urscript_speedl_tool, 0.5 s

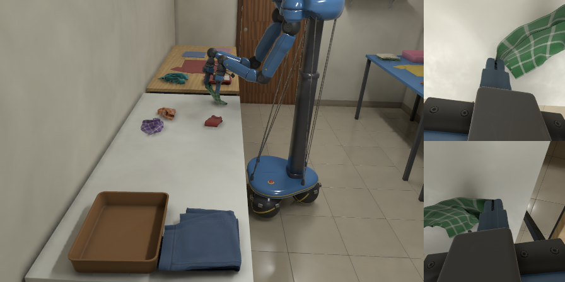R -27 821 2569, -18 98 -4, -32 -1 95, 2. L 54 834 2411, -14 99 -4, 20 7 98, 2. Base. Camera 950, 1 45 89, 100 -2 0

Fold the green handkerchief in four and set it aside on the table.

speedl(in_tool([-0.016, -0.021, -0.151, -0.07, 0.35, 0.21]), a=5) # right
rq_move(255) # right
speedl(in_tool([0.001, -0.031, -0.131, 0.12, 0.34, 0.21]), a=5) # left
rq_move(253) # left
set_base([0.000, 0.000, 0.000])
